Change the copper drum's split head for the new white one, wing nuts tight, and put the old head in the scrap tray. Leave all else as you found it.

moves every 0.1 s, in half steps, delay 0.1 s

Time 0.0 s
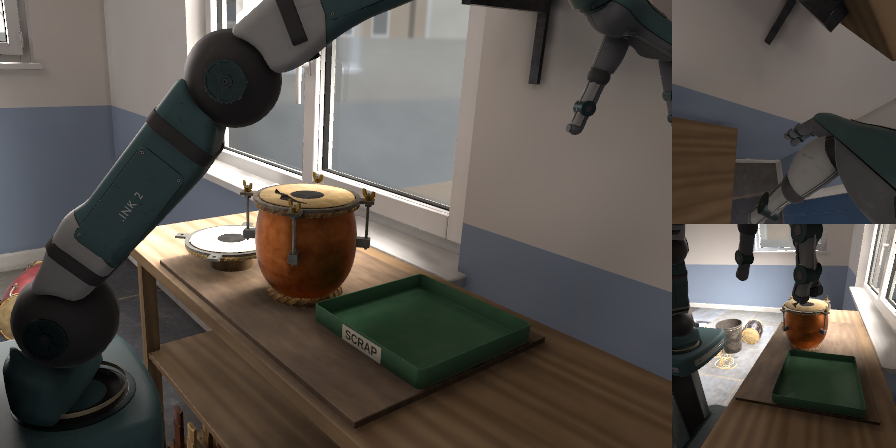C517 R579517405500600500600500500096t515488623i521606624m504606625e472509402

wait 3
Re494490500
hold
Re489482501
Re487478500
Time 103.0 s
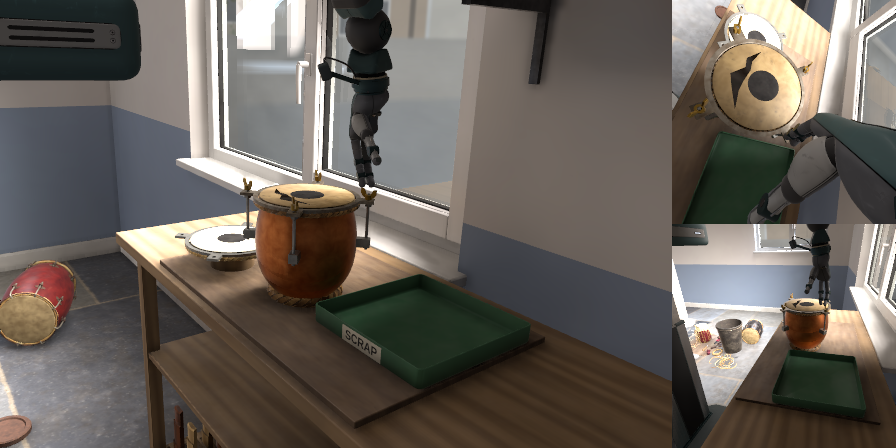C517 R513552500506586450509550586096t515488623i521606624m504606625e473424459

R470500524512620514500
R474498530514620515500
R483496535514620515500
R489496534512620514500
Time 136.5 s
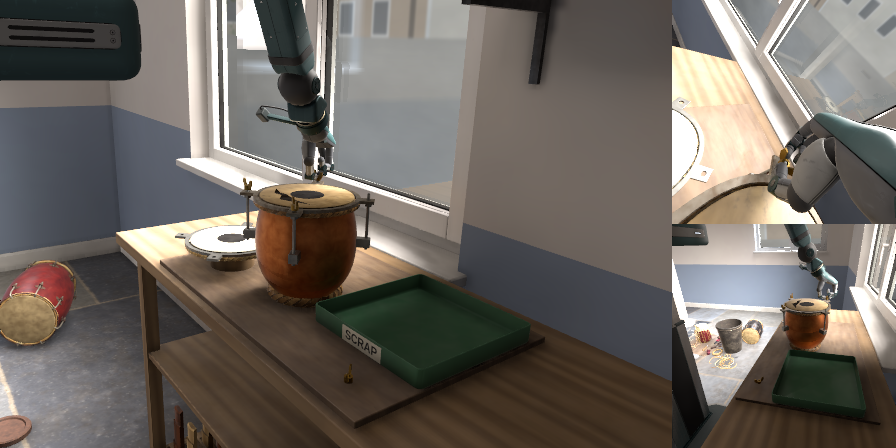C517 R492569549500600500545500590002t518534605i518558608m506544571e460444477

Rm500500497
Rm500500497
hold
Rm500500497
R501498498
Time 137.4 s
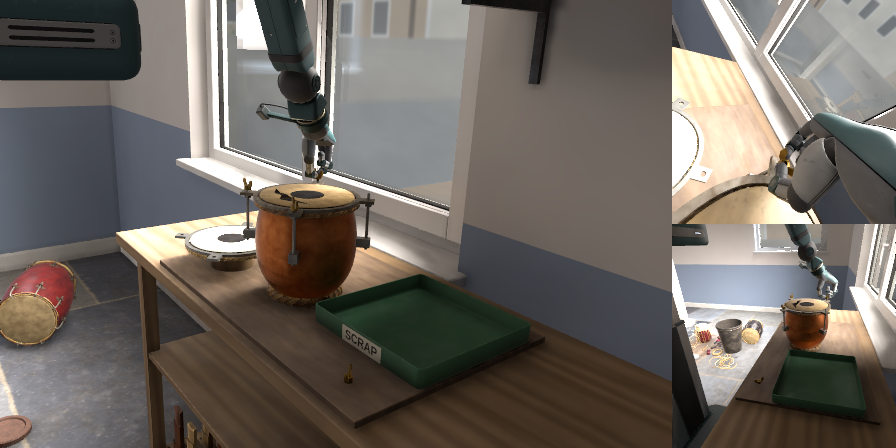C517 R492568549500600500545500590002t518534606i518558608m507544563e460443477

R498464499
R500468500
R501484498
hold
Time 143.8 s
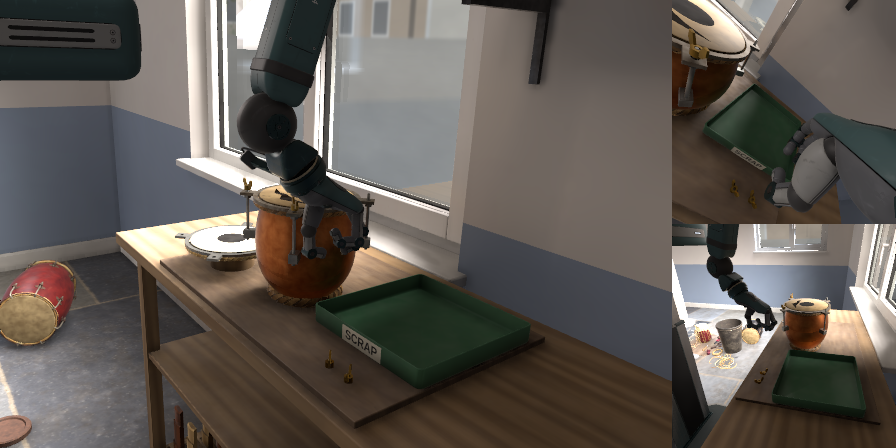C517 R501569452501600500587499550013t518527607i517567608m507543574e489427442

R485436581499478502500
R477466602500472500500
R470486610500470500500
R461498612500470500500
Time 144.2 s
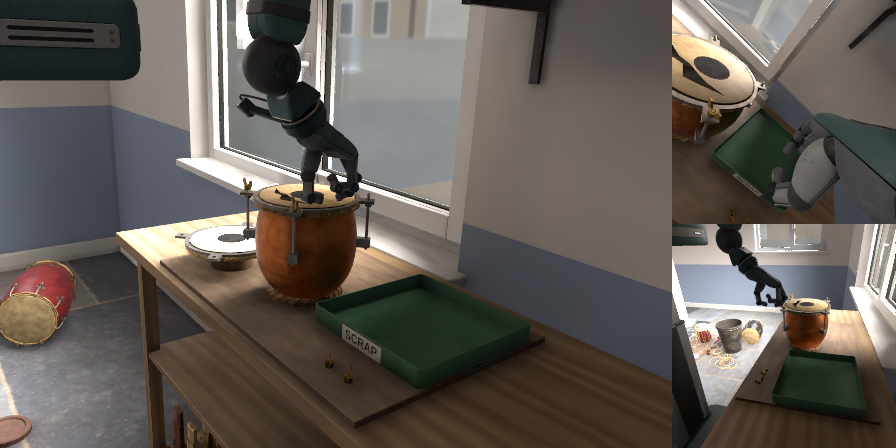C517 R497558469500600500577500564013t518527607i517567608m507543574e477417449

R454502607502472501500
R447502605502472501500
R442502601500472500500
R435502597500472500500
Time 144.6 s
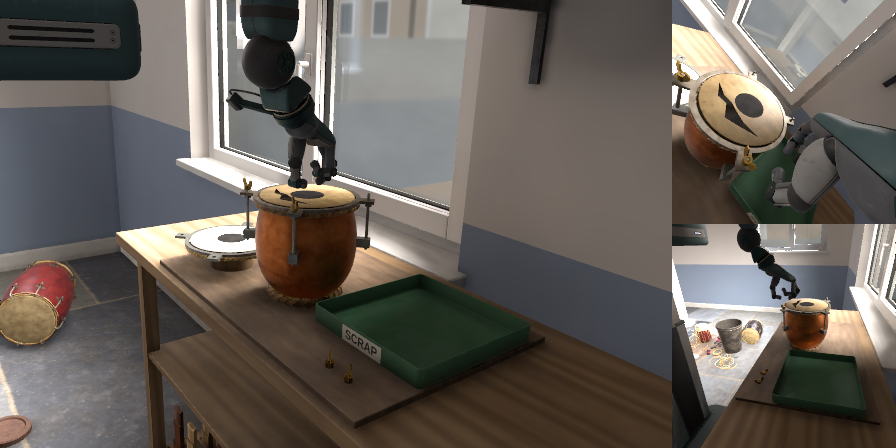C517 R490558488500600500564500577013t518527607i517567608m507543574e469417457

R429502593502474501500
R424502590502474501500
R419502586502474501500
R415500580500474500500
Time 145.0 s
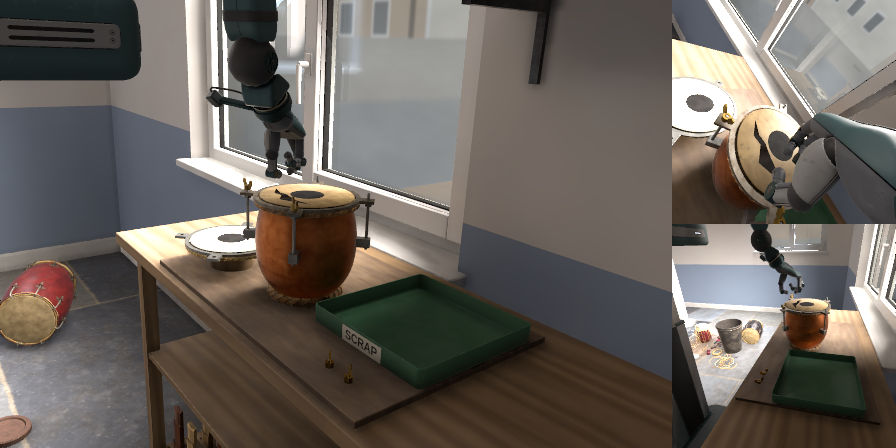C517 R474558510501600500545500589013t518527607i517567608m507543574e455420468

R411500577500476500500
R428500557502482501500
R462500528
R488500507500498500500
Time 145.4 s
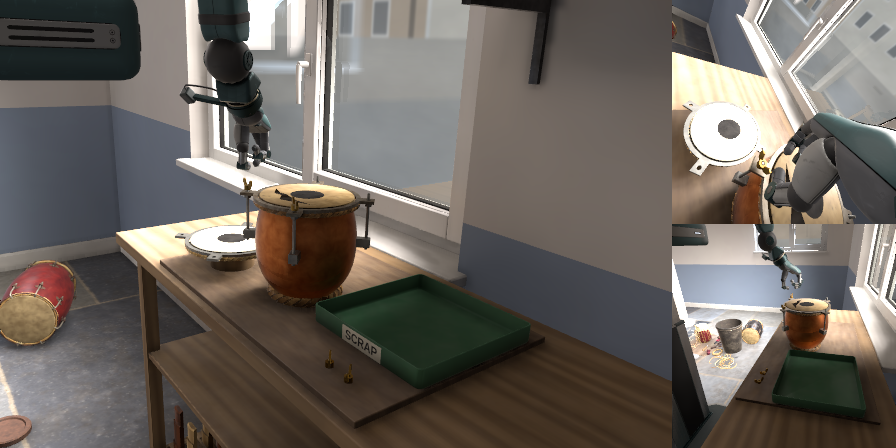C517 R459559524501600500531500595013t518527607i517567608m507543574e446421473

hold
R498500499500500500500
hold
R500502500
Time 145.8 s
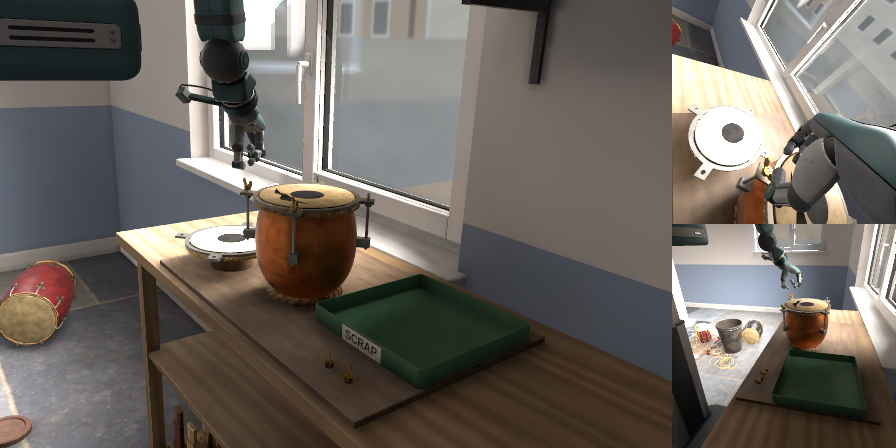C517 R458559524500600500530500595013t518527607i517567608m507543574e446421473

R502520501
R502536501
R500542500
R500534500
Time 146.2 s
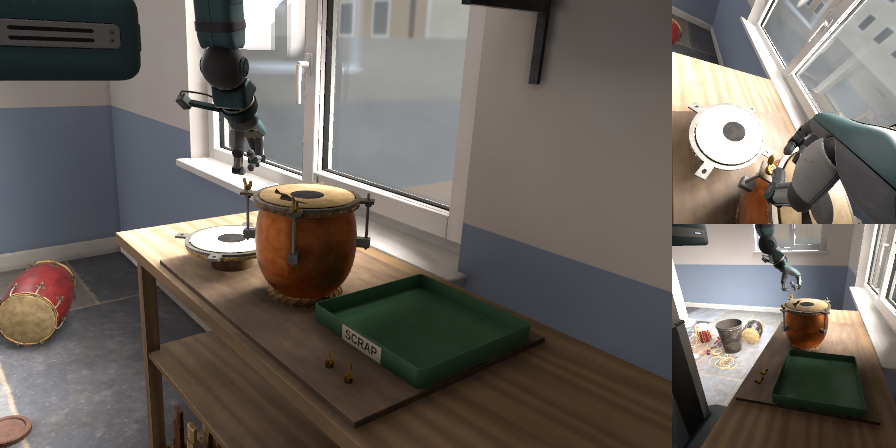C517 R458562524500600500531500595013t518527607i517567608m507543574e446425475

R500524500
R501518498
R500510500
R500506500
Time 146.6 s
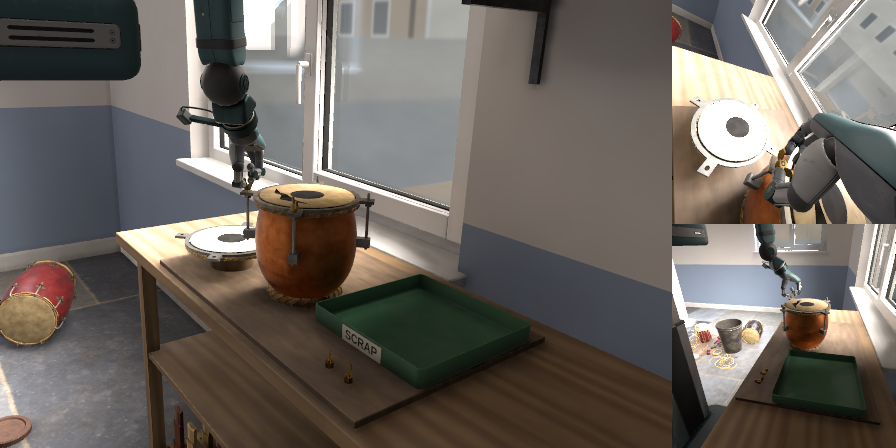C517 R458569524500600500531500595013t518527607i517567608m507543574e447430477

hold
hold
hold
Rt500505500i501495500
hold
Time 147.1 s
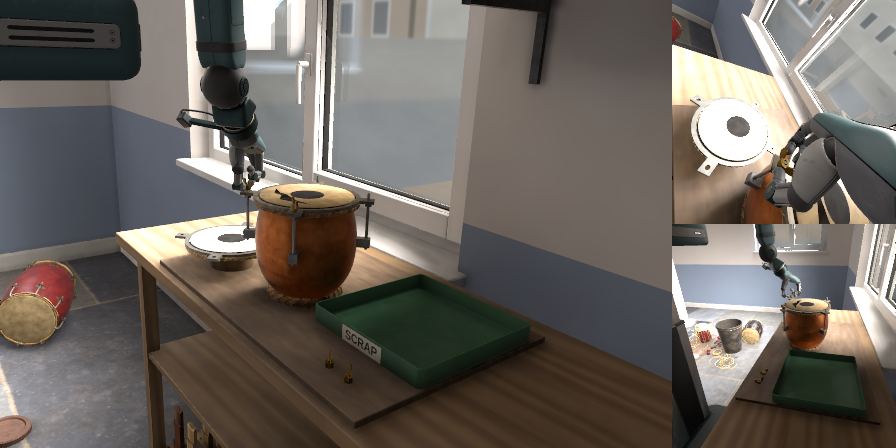C517 R458569524500600500531500595013t518527607i517567608m507543574e447430477

Ri500495500
Ri500495500
Rt500501500i500495500
Rt500498500i501495500
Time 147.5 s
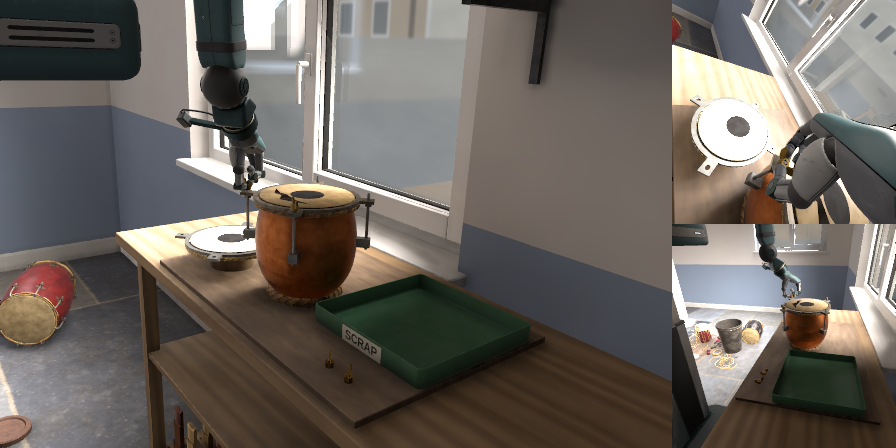C517 R458569524500600500531500595005t518532607i518561608m507543574e447430477

Rt500498499i500499499
Rt500501498i500498498m500500498
Rt500504498i500496497m500500497
Rt500505498i501495497m500500497
Rt500504499i501494498m500500497
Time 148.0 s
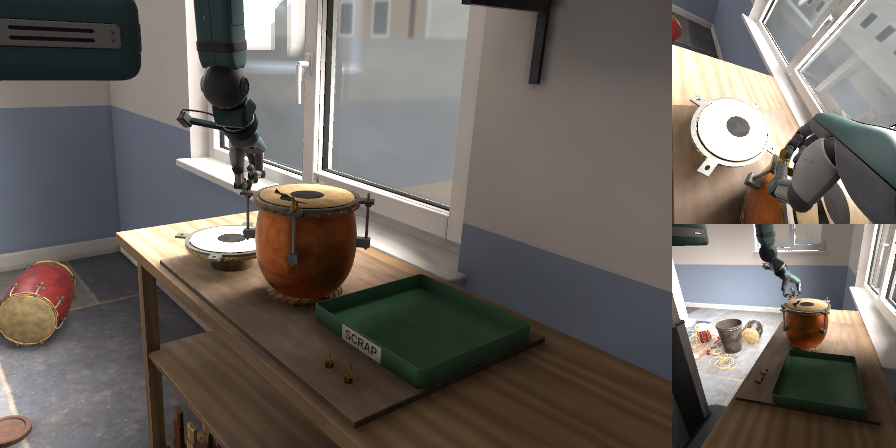C517 R458569524500600500531500595003t518533605i518558607m507544572e447430477

Rt500504499m500500497
Rm500500497
Ri501494497m500500497
Rm500500497
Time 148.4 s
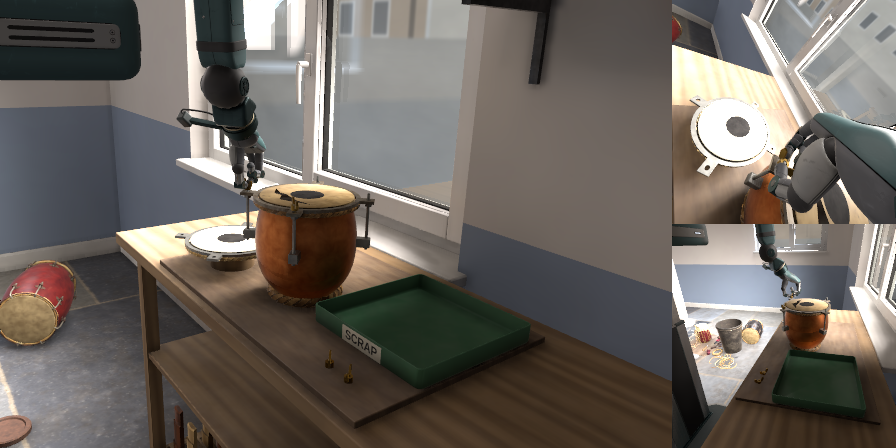C517 R458569524500600500531500595002t518534606i518558608m507544569e447430477

Rm500500497
hold
Rm500500497
R500500500
R500496500
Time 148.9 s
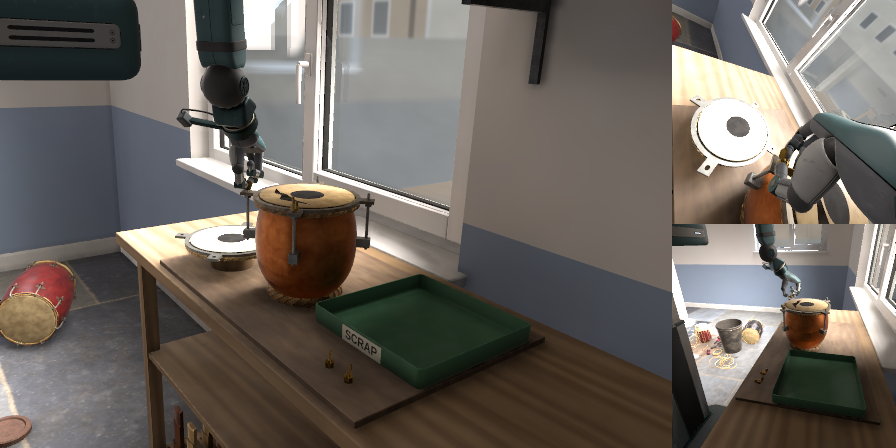C517 R458569524500600500531500595002t518534606i518558608m507544565e447430477

R500488500m500501499
R500480500
R499468498t500506497i501493496m500501499
R499460498
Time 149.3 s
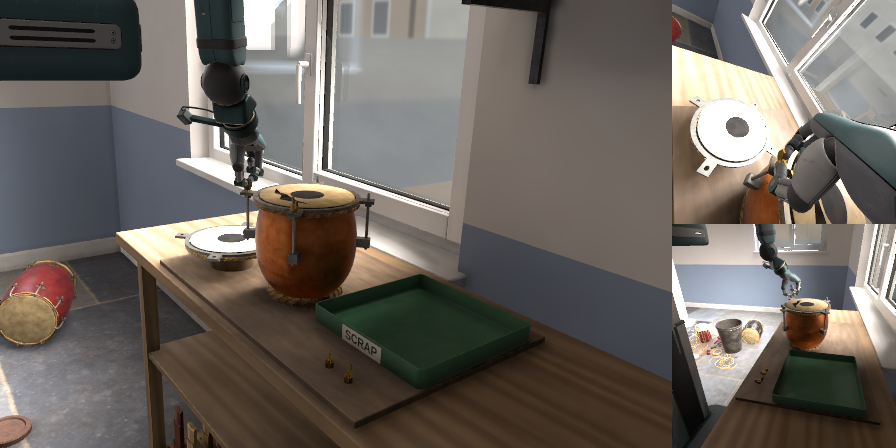C517 R458567524500600500531500595000t518535605i518557608m507545563e447427476

R497466497t500503499i501495498
Ri500498500
Rt500500503i500499503m499499512
Rt500501502
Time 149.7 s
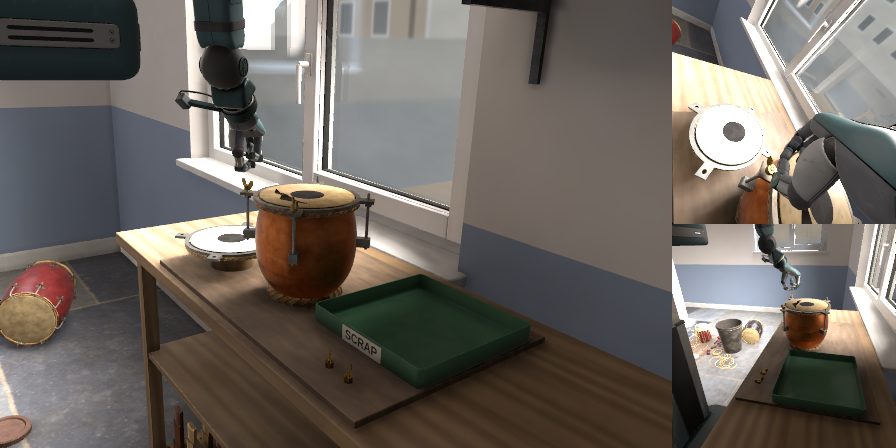C517 R458561524500600500531500595000t518539604i519552605m507545563e446423474

Rt500503502
Rt500502502i500501502
Rt500495507i498512511m500498509
Rt498475517i498531518m499510532
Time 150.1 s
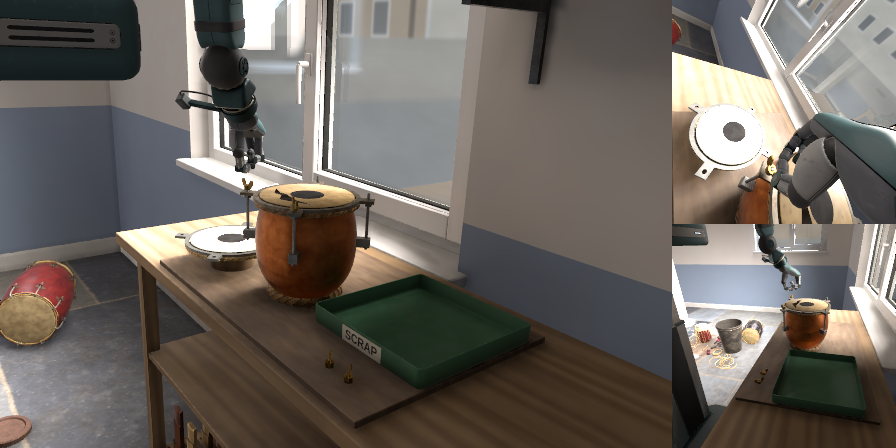C517 R458561524500600500531500595000t518540607i519552609m506544574e446423474

Rt499460517i499544514m498540548
Rt498456509i502538505m498561540
Rt500470500i504524498m499553519
Rt499485497m500529503
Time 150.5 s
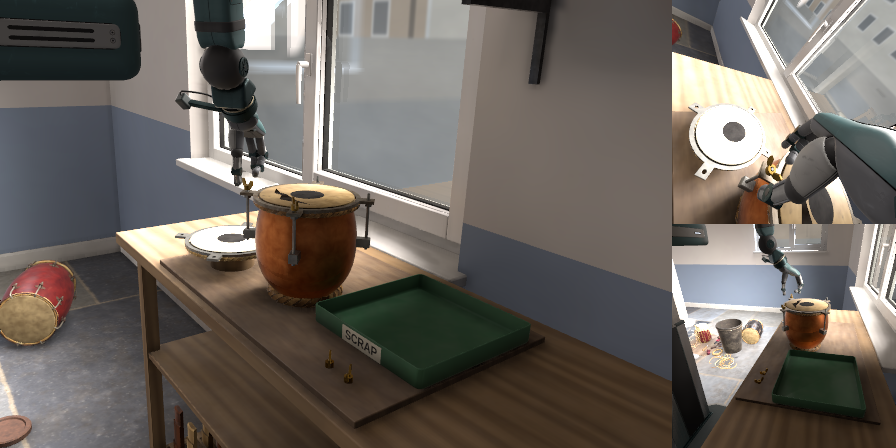C517 R458561524500600500531500595080t516498625i518599626m504587625e446423474

Ri502505499m500511500
Rm500504500
Rt500499500
Rt500499500
hold
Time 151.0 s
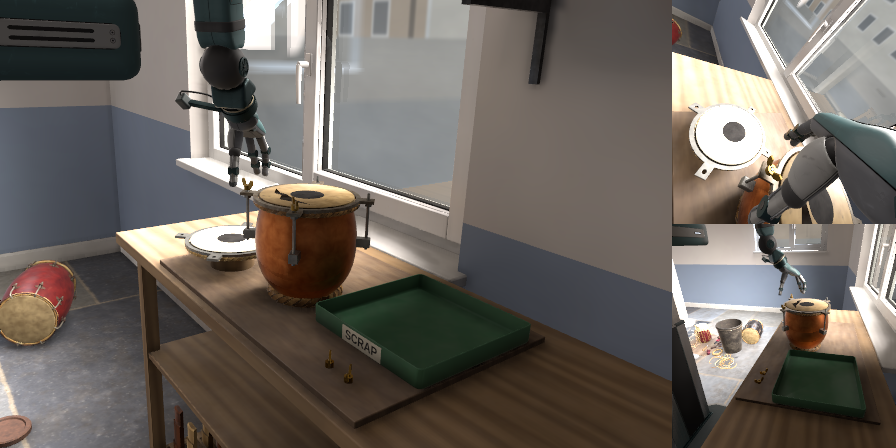C517 R458561524500600500531500595096t515488623i521605625m504606625e446423474

R501496498498496499500
R502480488479470485500
R504462474456438472500
R506454468445416468500
R509456471446408473500
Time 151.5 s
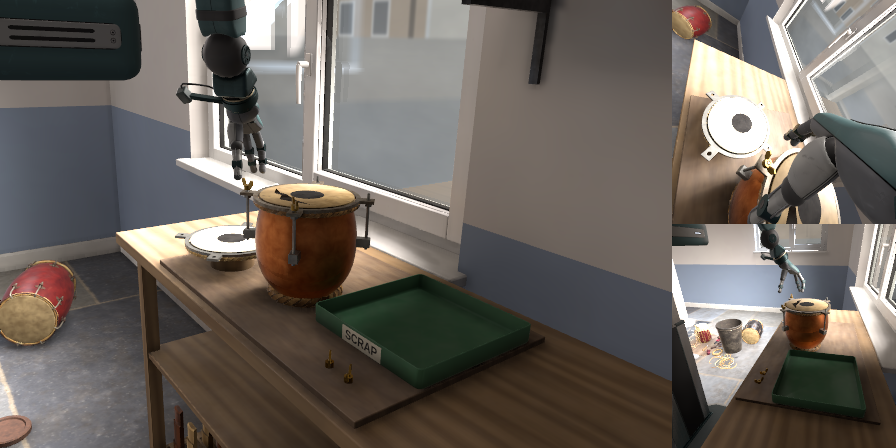C517 R459556520516597482503517598096t515488623i521605625m504606625e444416470

R510464482448404480500
R510472488450400487500
R507484496452398494500
R506492500454402500500
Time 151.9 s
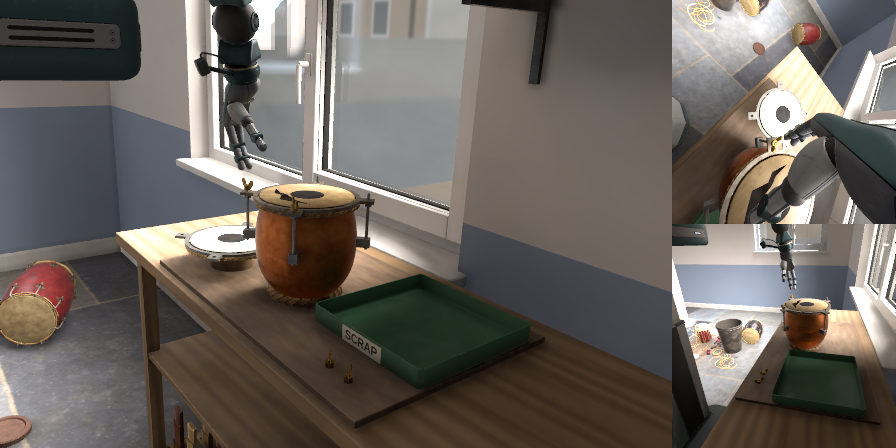C517 R462549516547584471446553566096t515488623i521605625m504606625e442415470

R503498503470436503500
R501500502489474503500
hold
hold
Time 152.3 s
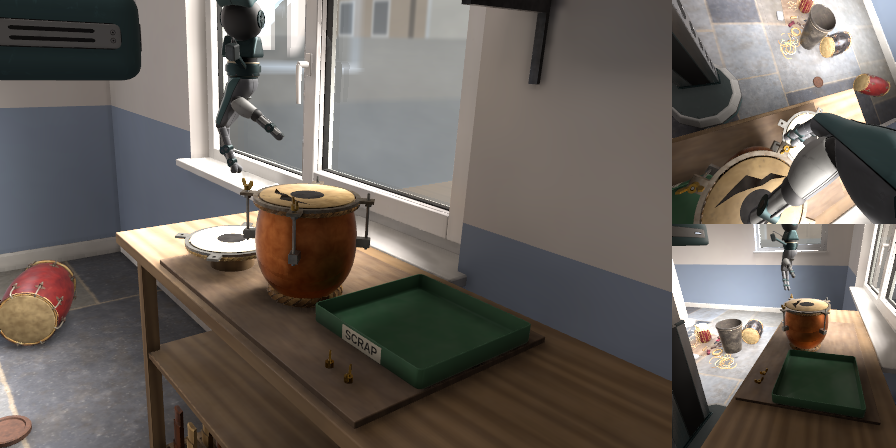C517 R463548516556580477426560531096t515488623i521605625m504606625e442418472

hold
hold
hold
hold
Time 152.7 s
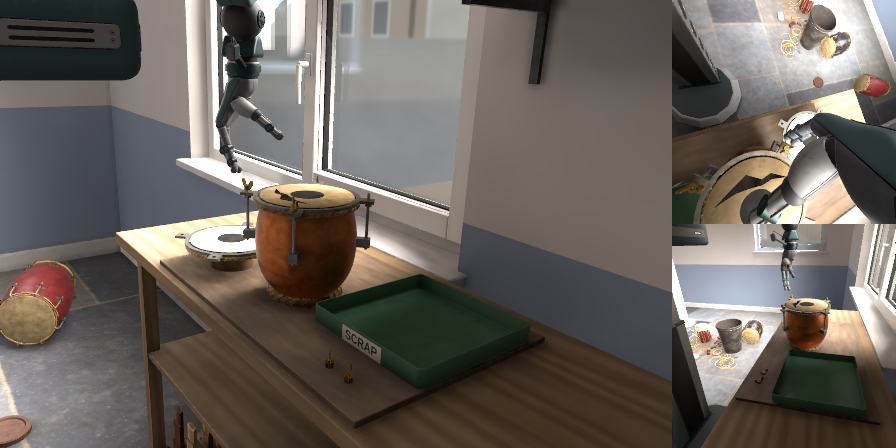C517 R463548516556580477426560531096t515488623i521605625m504606625e442418472

hold
hold
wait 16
R501516498
R501532498
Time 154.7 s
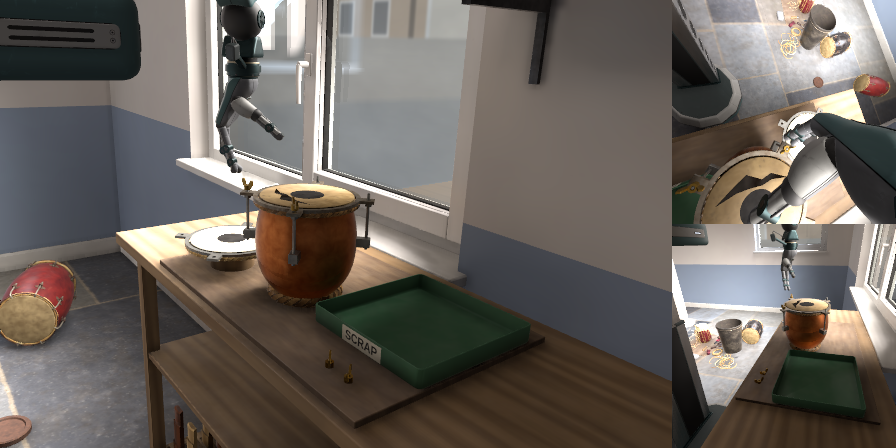C517 R463549516556580477426560531096t515488623i521605625m504606625e442419472

R501532498
R498522499500506500500
R490510497500544500500
R480504496500584500500
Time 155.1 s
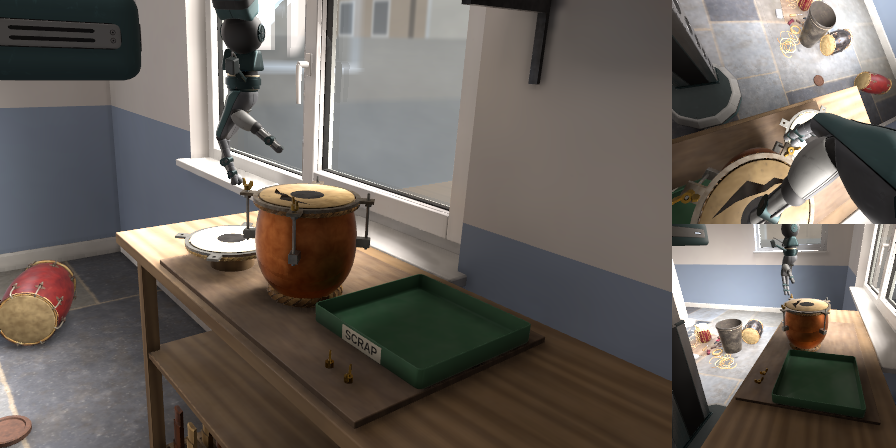C517 R463554516554580474428560535096t515488623i521605625m504606625e443422474

R477500501500602500500
R477500507500606500500
R482500511500608500500
R486500512500608500500
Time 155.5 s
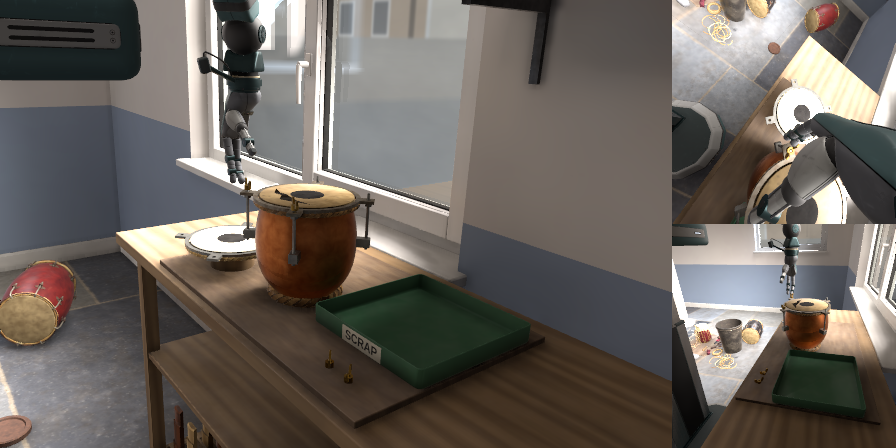C517 R456554516517580442478560577096t515488623i521605625m504606625e443424475

R486500512500608500500
R484498512500596500500
R491492503500536500500
R502484494500472500500
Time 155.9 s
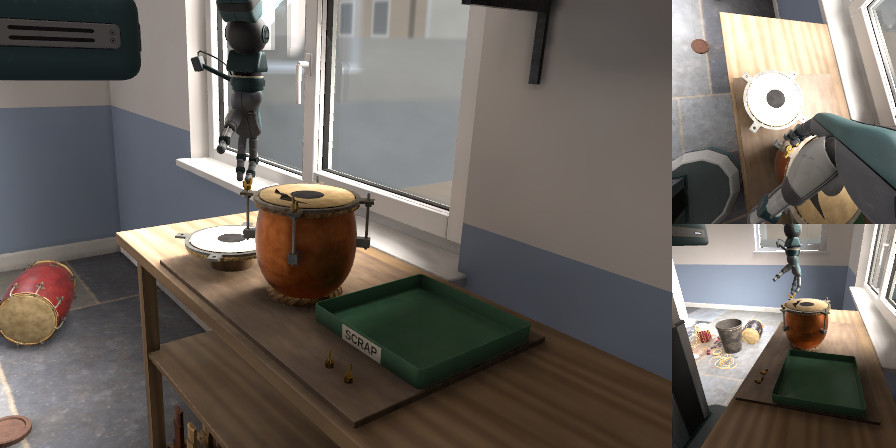C517 R452554518481580442525560576096t515488623i521605625m505607625e444424475

R507472490502444501500m499499500
R509466492500450500500
R506474495500470500500
hold
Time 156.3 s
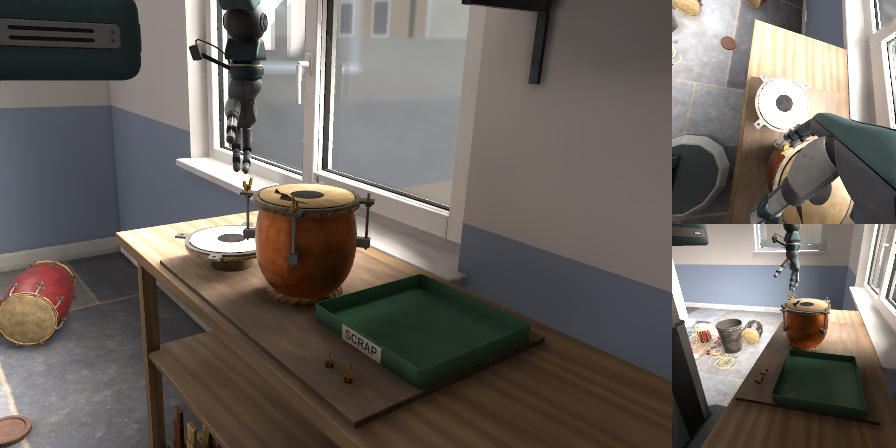C517 R454549516501580440499560580096t515488623i521605625m504606625e443420473

hold
hold
hold
hold
hold
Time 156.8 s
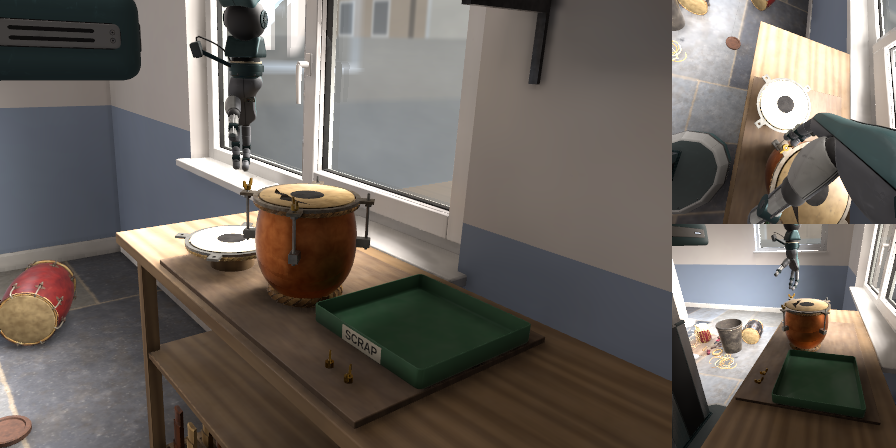C517 R454548516502580440497560580096t515488623i521605625m504606625e443419472

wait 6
R498498501500508500500
R491494503500546500500
R483488507500588500500
R481488513500610500500
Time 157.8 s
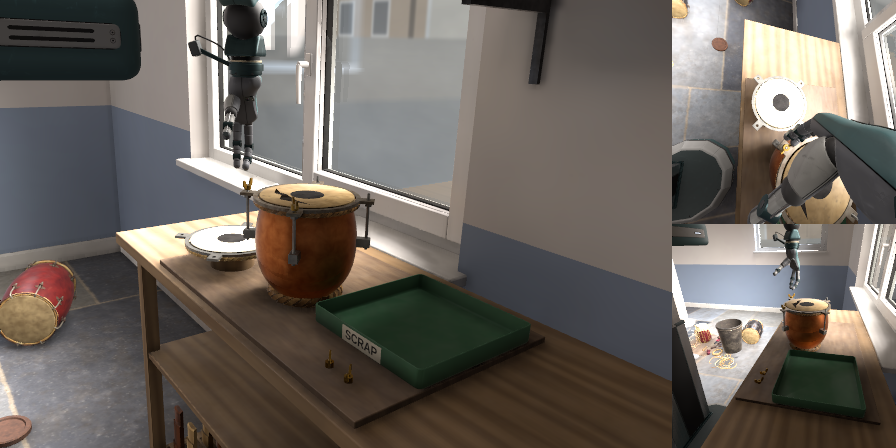C517 R452547517483580442522560577096t515488623i521605625m504606625e443418472

R484490518500614500500
R491492522500616500500
R498494527500616500500
R506498529500616500500
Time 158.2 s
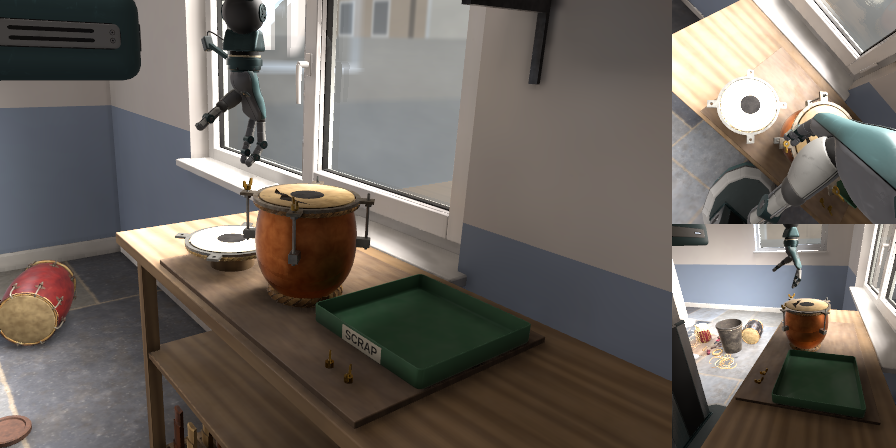C517 R448545522449580468568560542096t515488623i521605625m504606625e442417471

R510502528500616500500
R517508526500616500500
R524510524500616500500
R532512518500618500500
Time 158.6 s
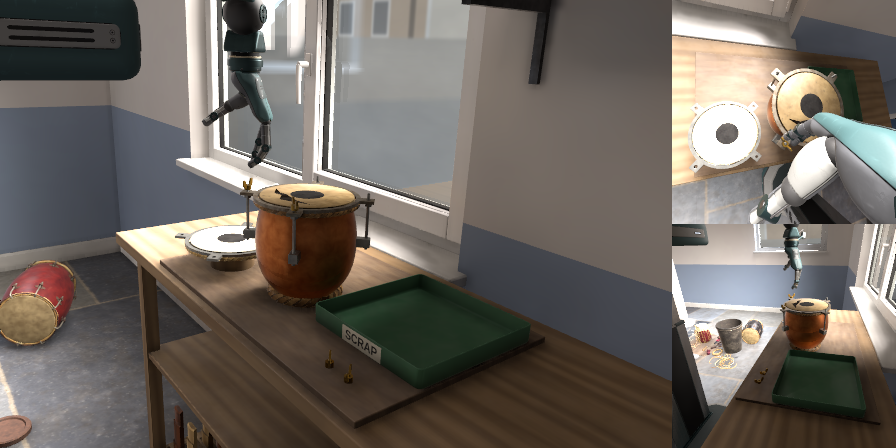C517 R451546530442580517577560477096t515488623i521605625m504606625e442417471

R534512513500610500500
R523508507500570500500
hold
R502500501500504500500
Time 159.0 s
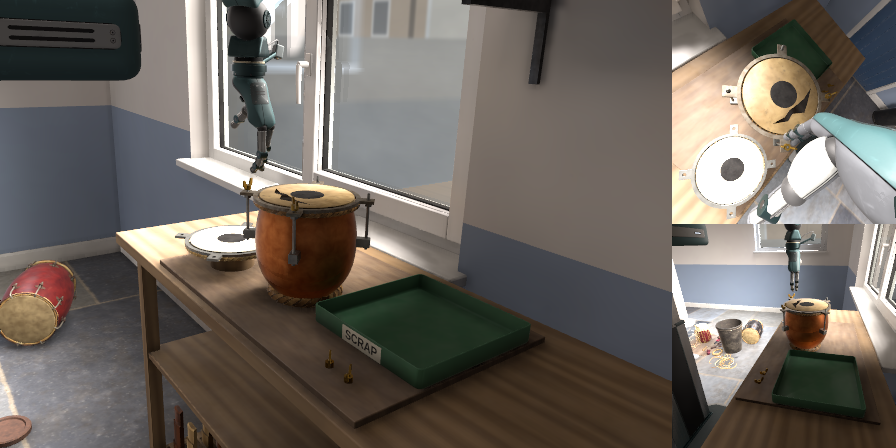C517 R457548533463580548548560436096t515488623i521605625m504606625e444419472

hold
hold
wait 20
R500516500
R500532500
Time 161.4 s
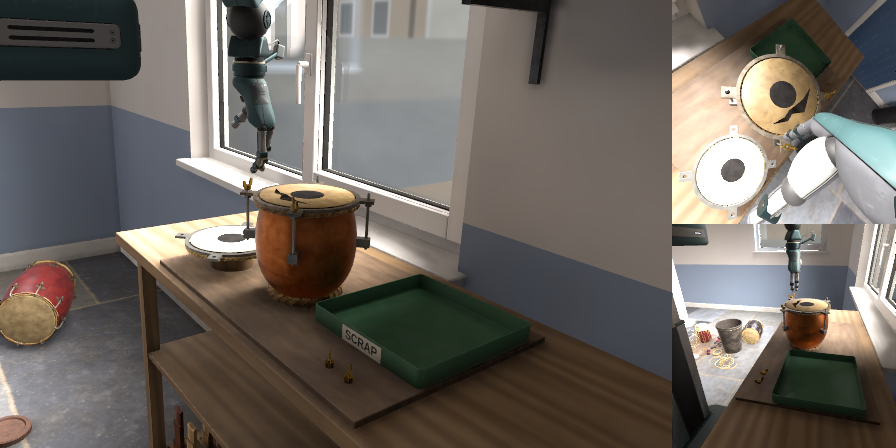C517 R457548533463580548548560436096t515488623i521605625m504606625e444419472

R500534500
R498524499502492501500
R487512500502452501500
R475502501500408500500
